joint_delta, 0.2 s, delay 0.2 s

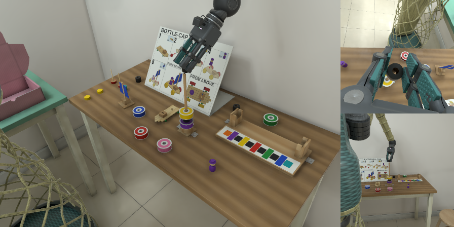R joints 123 15 -30 92 13 -79 -14, 556 -526 303, -62 36 -70, 50 86 0, 29. Torso joints 802. Camera -153 -947 721, 65 46 -61, 53 -85 -7

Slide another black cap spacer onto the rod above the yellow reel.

R497494496511508508492496 T499
